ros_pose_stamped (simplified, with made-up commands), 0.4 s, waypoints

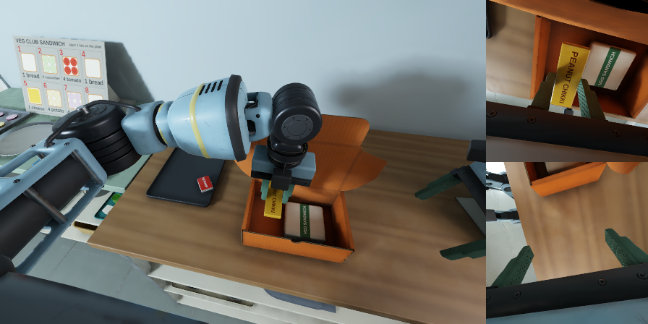R 430 -294 149, 1 35 -94, 100 -1 1, 110. L 450 1 117, -1 3 -100, 2 -100 -3, 35. Base. Camera 175 17 492, 69 14 -71, 20 -98 0
right_pose: {position: {x: 0.4305, y: -0.2939, z: 0.1493}, orientation: {x: -0.700, y: -0.692, z: -0.128, w: 0.121}}
right_gripper: {position: 0.1097}
left_pose: {position: {x: 0.4502, y: 0.0015, z: 0.1170}, orientation: {x: -1.000, y: -0.009, z: 0.003, w: 0.015}}
left_gripper: {position: 0.0352}
base: {forward: 0.0000, left: 0.0000, turn_left: 0.000}

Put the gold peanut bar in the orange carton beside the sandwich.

right_pose: {position: {x: 0.4304, y: -0.2940, z: 0.1492}, orientation: {x: -0.700, y: -0.692, z: -0.128, w: 0.121}}
left_pose: {position: {x: 0.4475, y: -0.0011, z: 0.0810}, orientation: {x: -1.000, y: -0.009, z: 0.003, w: 0.015}}
left_gripper: {position: 0.0314}
base: {forward: 0.0000, left: -0.0002, turn_left: 0.000}
